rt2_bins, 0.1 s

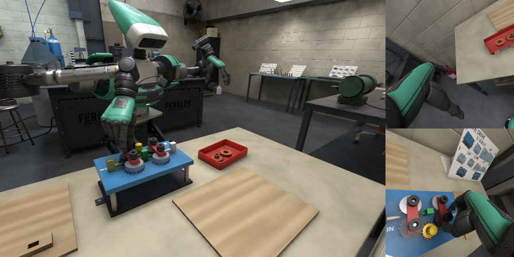R 411 -398 138, -1 1 -100, 49 -87 -1, 16, tips 15 25 125, 15 69 126, 6 44 66, -10 42 59, -22 41 53. L 379 228 252, 1 0 -100, -100 0 -1, 96, tips 15 12 123, 21 -106 124, 4 -106 125, -13 -107 122, -28 -104 102. Base. Camera 822 -707 383, -49 79 -36, 84 54 3

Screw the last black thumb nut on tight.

0 128 128 128 127 127 168 208 128 128 128 128 128 128 128 128 131 127 129 131 128 128 127 128 128 128 128 128 128 0 128 128 128 128 128 128 128 128 128 128 128 128 128 128 128 128 128 128
